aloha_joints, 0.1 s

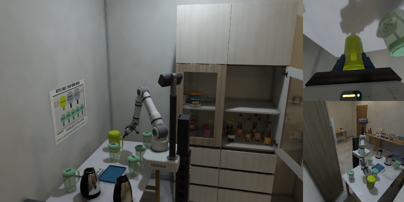R joints 42 37 124 -56 -22 27, 507 -308 196, 58 -10 -81, 17 98 0, 52. Torso joints 600. Base. Camera -397 1967 1255, 25 -93 -27, -97 -26 -1
[0.730, 0.650, 2.162, -0.974, -0.382, 0.472, 0.47, 0.600, 0.000, 0.000, 0.000]

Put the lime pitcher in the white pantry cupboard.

[0.729, 0.657, 2.156, -0.970, -0.383, 0.469, 0.47, 0.600, 0.000, 0.000, 0.000]
